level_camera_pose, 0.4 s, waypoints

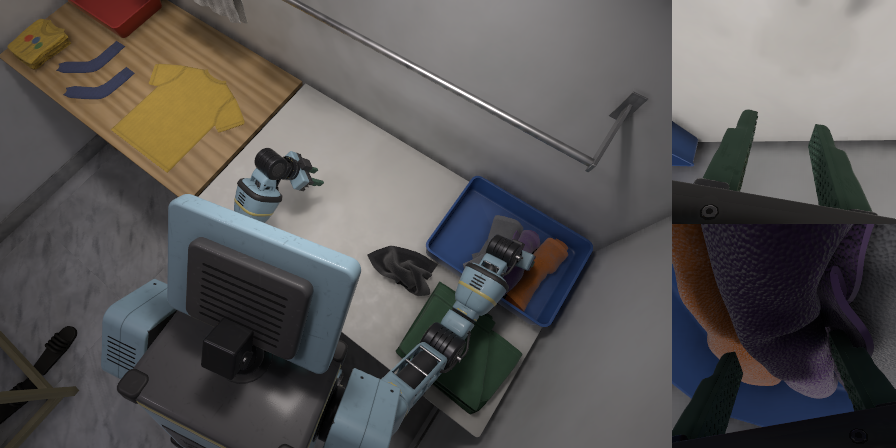R 522 1193 318, 54 83 11, -73 40 55, 66. L -113 1099 573, 53 82 22, -39 0 92, 40. Base. Camera 1267, -4 94 35, 100 5 0
R631798329554583511427540555066 L472775393553582522461500592040 B500500500

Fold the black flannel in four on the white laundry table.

R619776329545588518423527558066
